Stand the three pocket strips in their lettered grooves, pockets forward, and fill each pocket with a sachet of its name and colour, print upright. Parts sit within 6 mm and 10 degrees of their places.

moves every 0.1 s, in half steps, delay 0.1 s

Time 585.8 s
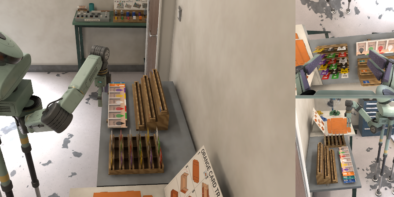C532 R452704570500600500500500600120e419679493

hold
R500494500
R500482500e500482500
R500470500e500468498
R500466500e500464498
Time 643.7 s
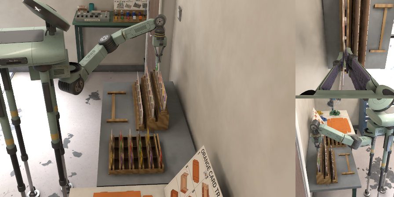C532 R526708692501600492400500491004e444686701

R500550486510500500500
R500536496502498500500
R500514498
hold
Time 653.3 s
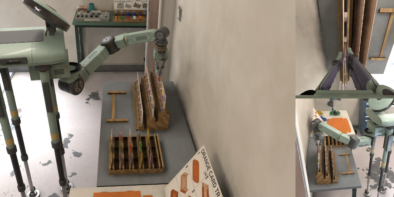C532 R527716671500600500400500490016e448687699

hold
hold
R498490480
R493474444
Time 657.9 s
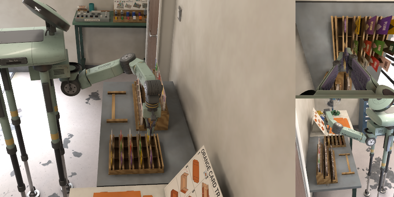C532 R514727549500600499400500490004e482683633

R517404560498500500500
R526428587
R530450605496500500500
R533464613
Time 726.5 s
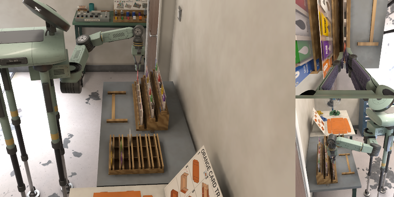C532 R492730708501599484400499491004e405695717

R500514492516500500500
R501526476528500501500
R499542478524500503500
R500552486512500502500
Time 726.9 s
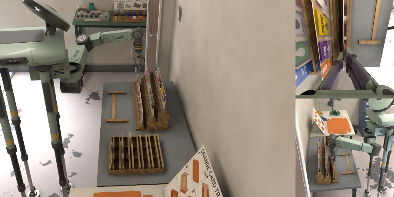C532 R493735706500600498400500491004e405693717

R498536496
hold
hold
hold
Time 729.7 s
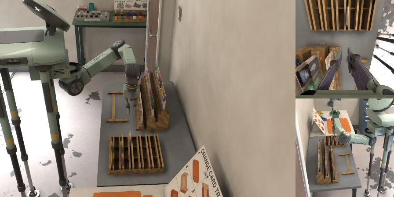C532 R486736587500600501400500490016e472686672

R473502373
R471500369
R473502375e537514379
R479518390e533534393
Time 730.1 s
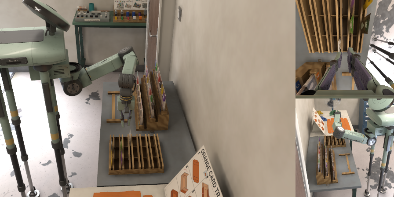C532 R480736559500600501400500491016e482686645

R488534420e520530424
R495526458
hold
hold
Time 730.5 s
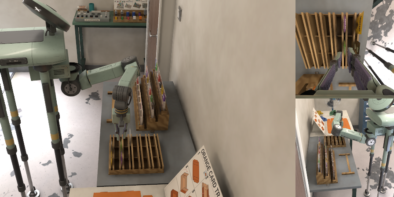C532 R477741545500600501400500491016e484690634

R502500502
R502506500
R500534500
R500560500500500500484
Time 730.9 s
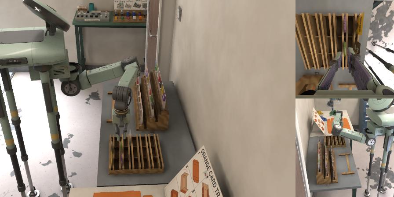C532 R478742545500600500400500491016e485691635

R500548500
hold
R500500500
hold
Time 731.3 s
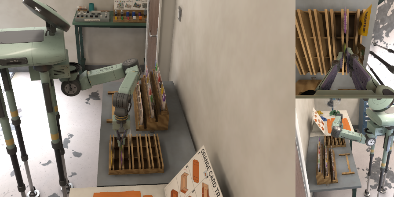C532 R478750545500600500400500491005e486694635

hold
hold
hold
R500492500
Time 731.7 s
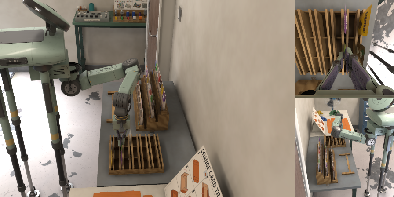C532 R478750545500600500400500491004e486694635

R500452500
R500406500
R500378504
R504378512500500500500
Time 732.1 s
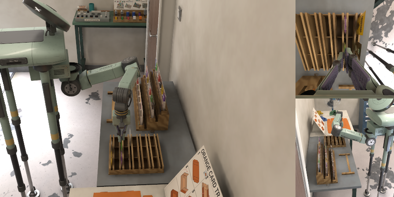C532 R478737545500600500400500491004e483686635

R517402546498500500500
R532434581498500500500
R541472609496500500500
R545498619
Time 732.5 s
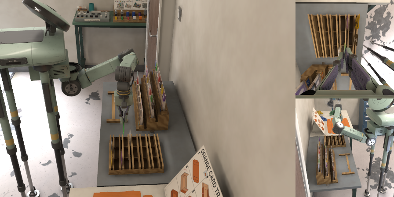C532 R482718557501600498400500491004e479682649

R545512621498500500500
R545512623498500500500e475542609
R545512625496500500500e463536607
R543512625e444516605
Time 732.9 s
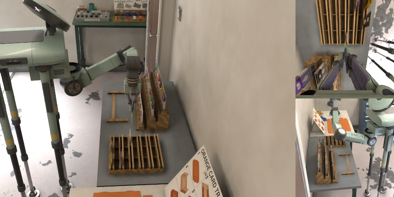C532 R492720583501600494400500491004e473689673

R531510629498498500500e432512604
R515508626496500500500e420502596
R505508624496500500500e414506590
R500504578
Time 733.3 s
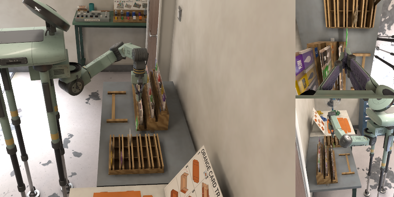C532 R497722611501600491400500490000e456691694

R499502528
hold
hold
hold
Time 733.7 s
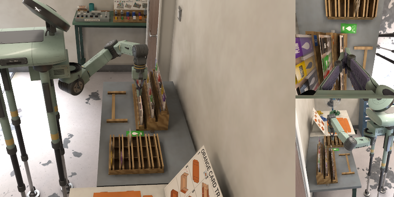C532 R497722617501600491400500490000e454692697

R498512484502500500540
R495524468504500500540
R495530460504500500540
R495528462504500500540
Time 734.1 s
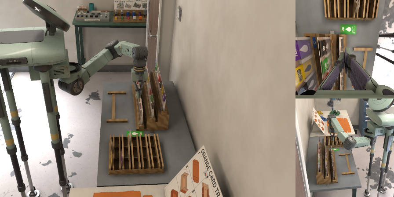C532 R496725613501600493400500490005e457692694

R495528460504500500540
R495528460504500500540
R495528460504500502540
R495528462504500502540
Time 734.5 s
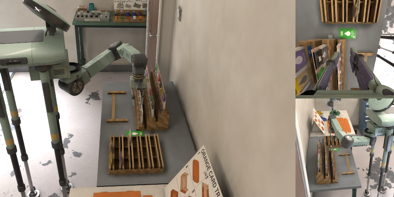C532 R495732605500600496400500490040e463691688

R495528462504500500540
R495532462504500500540
R495540462504502500540
R495552464502502500540
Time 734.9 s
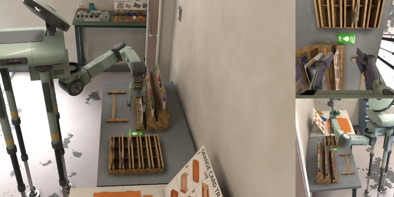C532 R494738597500600499400500490076e468691681

R497580466500502500532
R497606474500502500500
R498614486
R498602496
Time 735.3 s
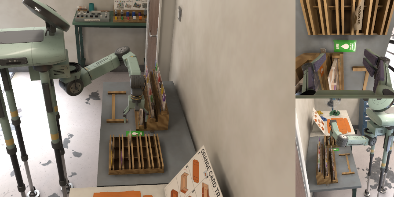C532 R494757590499600501400499492110e474699677

R498574500
R498548500
R500534500
R500532502498500500491
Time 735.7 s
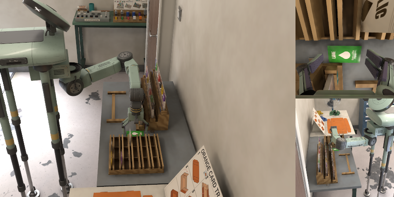C532 R493771590500600501400500492112e475704678

hold
R500502500500500500481
hold
R500498500
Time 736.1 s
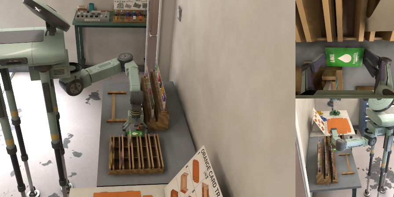C532 R494774590500600500400500492100e475705678

hold
R498500500
R486492500500500500500
R470482503
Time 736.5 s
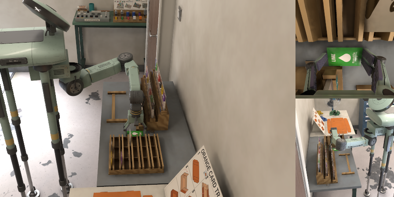C532 R493774590500600500400500492094e475705678

R446482503
R426492504500498500500
R418500504
R428504506e494500508
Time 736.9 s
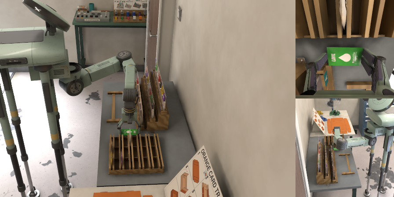C532 R481771590500600500400500491094e472702681

R456512503500498502500e500510502
R480518500500498502516
R494514500
hold
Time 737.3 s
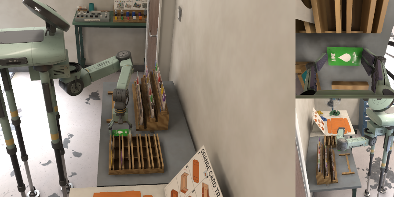C532 R472774591500600500400500490095e473704681

hold
hold
hold
R500498500
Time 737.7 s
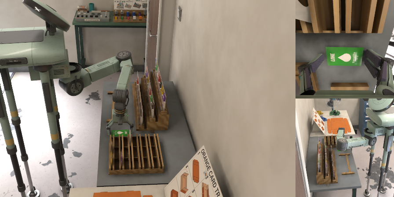C532 R472774591500600500400500490110e472704681

R500482500
R502466500
R502472500
R500490500
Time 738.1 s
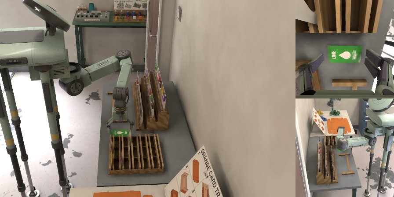C532 R472769591500600500400500491110e472701681

hold
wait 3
R500500498
hold
R498500498
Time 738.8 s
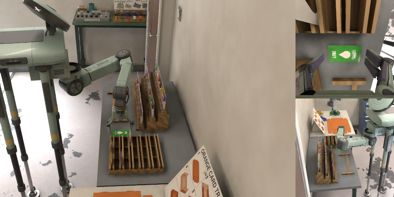C532 R472769591500600500400500491110e472701681

hold
hold
R502464500500494500460
R502434500500484500460
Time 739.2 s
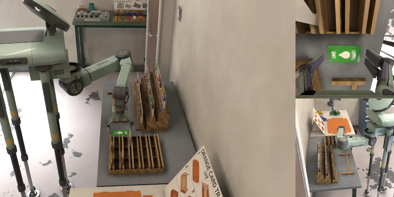C532 R472766591500600500401500489109e472700681

R504440502500462500460
R506470502500442500500
R510490502500432500500
R510494504500430500500
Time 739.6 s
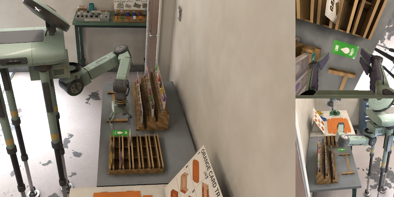C532 R474758591500600500412500453078e469692681

R508496504500430500500e492482500
R508498502500430500500e502510502
R508500502500430500500e504512502
R508502502500432500500
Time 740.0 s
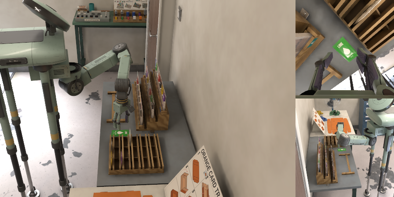C532 R475757592500600500447500415069e468692682

R508502504500432500500e492484502
R508506504500430500500e502512502
R508522502500436500500e508522502
R506538500500446500500e508514498
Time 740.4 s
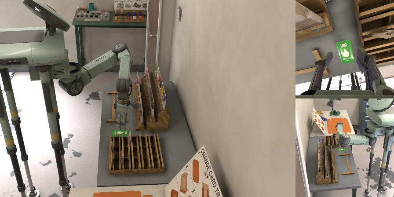C532 R477760592500600500494500400069e468692682

R502548500500468500500
R500546500
R500542502
R500536500500500500478
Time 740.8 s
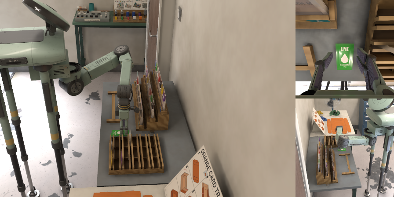C532 R478770592500600500509500400069e470695681

R500520500
hold
hold
hold
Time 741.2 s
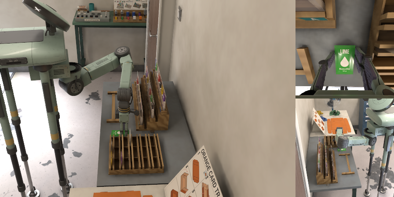C532 R478772592500600500509500400054e470696681

hold
R500496500
R500468500
R500436500
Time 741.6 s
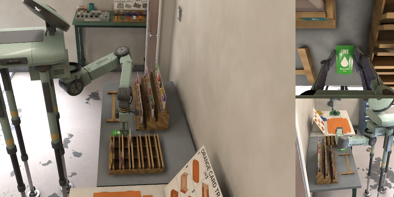C532 R478769592500600500509500400050e470695681

R500416500
R500412500
R502412500e494490500
R500414500e504508498
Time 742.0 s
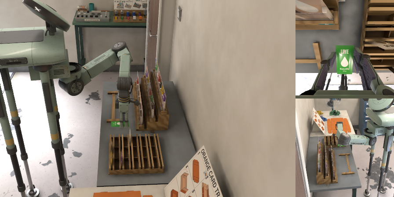C532 R478748592500600500509500400050e467689682

R500420500e504498494
R500434500
R500462498
R500488500
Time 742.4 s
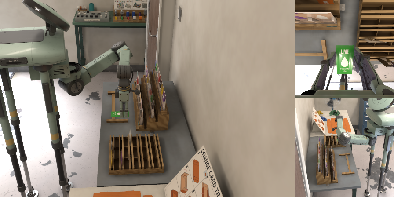C532 R477737592500600500509500400050e466687681

hold
hold
B499500500
B493500500
B480500500
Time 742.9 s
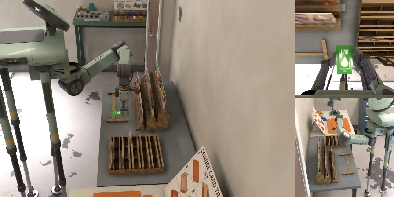C532 R477737592500600500509500400050e465687681

B466500500
B453500500
B444500500
B439500500
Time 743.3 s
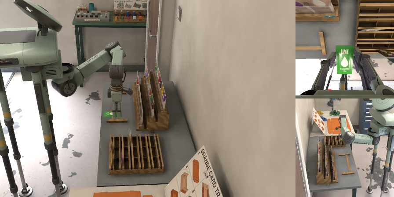C532 R462737588500600500509500400050e448687676

B439500500
B442500500
B448500500
B455500500
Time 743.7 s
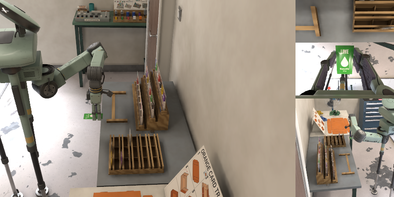C532 R434737580500600500509500400050e423687669

B467500500
B480500500
hold
hold
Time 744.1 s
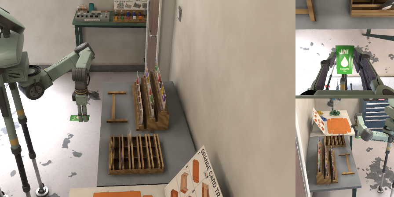C532 R424737578500600500509500400050e414687667

hold
hold
hold
hold
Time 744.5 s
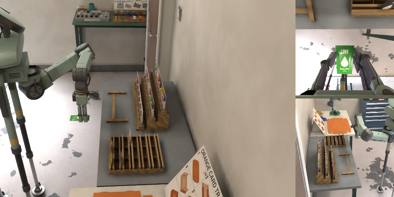C532 R425737578500600500509500400050e414687667

hold
R521498536502500484500
R542496571501498468500
R556492597501498458500
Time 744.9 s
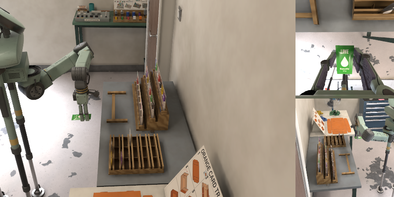C532 R430737585511599500509499400050e409687674

R563492607503498452500
R565492611505498450500e406532584
R565492611505498450500
R567492610505498450500
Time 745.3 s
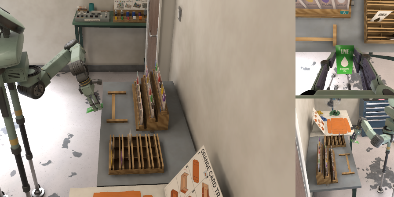C532 R443735608545589503510498401050e389694692

R567490612505498448500
R565490615505498448500
R563490613505498450500
R565490613505498448500
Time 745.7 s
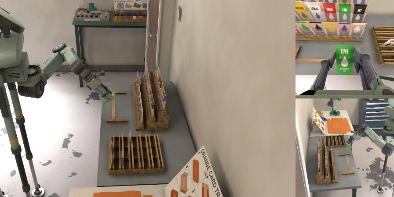C532 R457733632574567506510497401050e365709704

R565490613503498448500
R563490611503498448500
R563490611505498448500
R565490613505498448500e437624479
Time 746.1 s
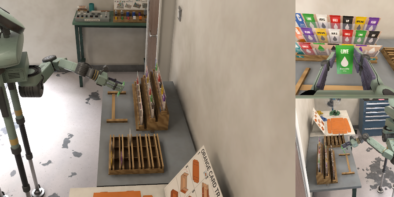C532 R471731657594534508511496401050e346734705

R565492611503500450500e463628465
R569498608495498454500e499652446
R570510600489498464500e532658431
R558524583487498478500e539620439
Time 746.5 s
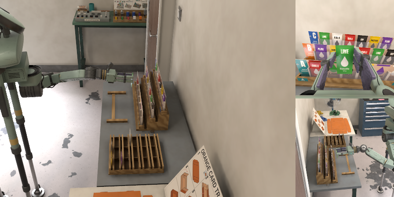C532 R485729679600504509509490401050e344762696

R539534563488498490500e529574455
R521532538e515546470
R508528514e505532478
R502518506e502522484
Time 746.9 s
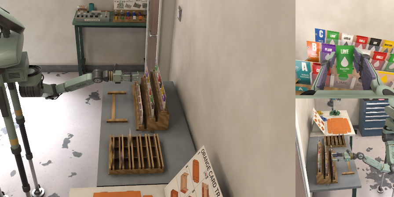C532 R490736688600500510510485402050e348774689

R500512506502500500500e500512490
R500514494514500502500e496508494
R500524482526500503500e498518486
R500532480522500501500e499532474
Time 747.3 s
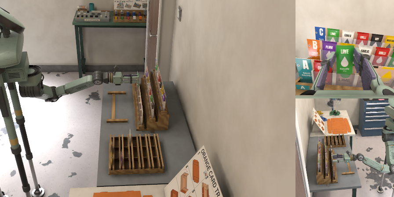C532 R490739687600500510510494401050e347777687

R500538488512500500500e499540466
R500538496e499540464
R500536500e495528472
R498522500500500502500e496514486
